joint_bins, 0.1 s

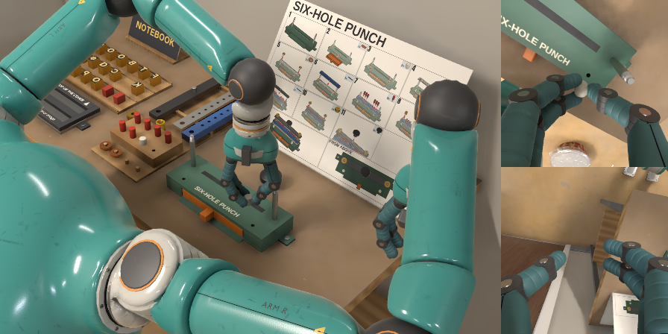R joints 152 112 -93 111 -66 112 109, 381 -413 213, 0 0 -100, -25 97 0, 40, tips 0 -29 146, 12 28 146, -12 28 146. L joints 147 33 -92 100 -63 77 35, 391 -84 99, 0 1 -100, 54 -84 -1, 4, tips 0 10 145, 12 -11 146, -12 -10 146. Torso joints 350. Base. Camera -252 -721 909, 55 54 -64, 71 -71 1

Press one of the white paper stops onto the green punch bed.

128 128 128 128 128 128 128 82 128 128 128 128 128 128 128 128 128 127 124 124 127 126 124 128 0 128 128 128 128 128 128 128 128 128 128 128 128 128
